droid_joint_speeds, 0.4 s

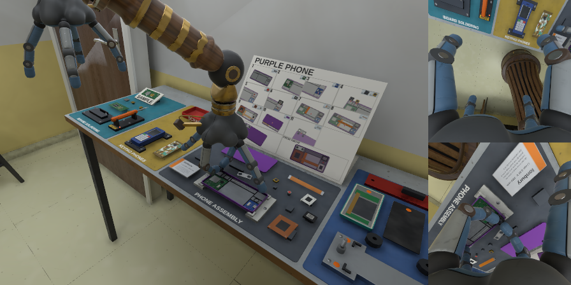R joints -62 69 131 96 -59 -55 -29, 535 -131 27, 0 0 -100, 92 -39 0, 10, tips 0 -15 163, 140 0 163, 0 15 163, -137 0 165. L joints 72 38 -90 123 43 -116 168, 523 267 269, 0 0 -100, 61 -79 0, 195, tips 0 110 179, 110 0 179, 0 -110 179, -110 0 179. Torso joints 577. Camera -20 -267 469, 82 23 -53, 29 -96 3

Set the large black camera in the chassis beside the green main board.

[0.00, -0.01, 0.01, -0.01, 0.01, 0.01, 0.00, 0.97, 0.000, 0.000, 0.000, 0.000, 0.000, 0.000, 0.000, 0.000, 0.000, 0.000, 0.000, 0.000, 0.00, 0.00, 0.00, 0.00, 0.00, 0.00, 0.00, 0.00, 0.000, 0.000, 0.000, 0.000, 0.000, 0.000, 0.000, 0.000, 0.000, 0.000, 0.000, 0.000, 0.000]
